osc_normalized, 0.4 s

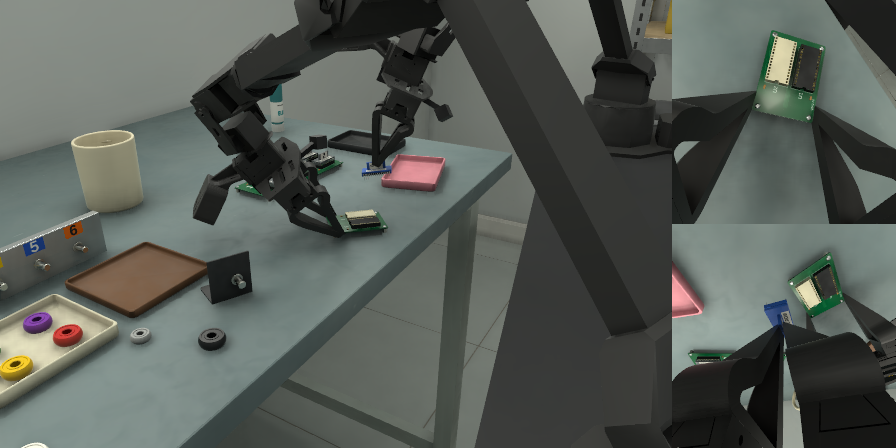R 367 59 939, 36 13 -92, -24 97 4, 1. L 403 130 872, -49 -33 -80, -55 84 -1, 49. Camera 149 722 1173, 35 -83 -43, -93 -38 -2

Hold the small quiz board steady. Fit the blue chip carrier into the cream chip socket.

[0.013, 0.233, -0.029, 0.051, -0.212, 0.502, 1.00, 0.000, 0.000, 0.000, 0.000, 0.000, 0.000, -0.18]
